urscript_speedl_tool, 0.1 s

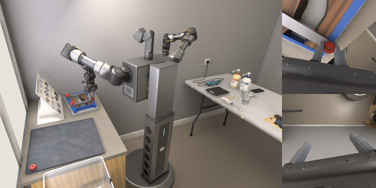R 269 606 1877, 0 100 0, -78 0 -62, 110. L -408 789 1449, 0 100 0, 61 0 79, 29. Base. Camera 869, 2 45 89, 100 -4 0

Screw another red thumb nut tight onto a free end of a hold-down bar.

speedl(in_tool([0.000, 0.000, 0.000, 0.00, 0.00, 0.00]), a=5) # right
rq_move(0) # right
speedl(in_tool([0.000, 0.000, 0.000, 0.00, 0.00, 0.00]), a=5) # left
rq_move(201) # left
set_base([0.000, 0.000, 0.00])
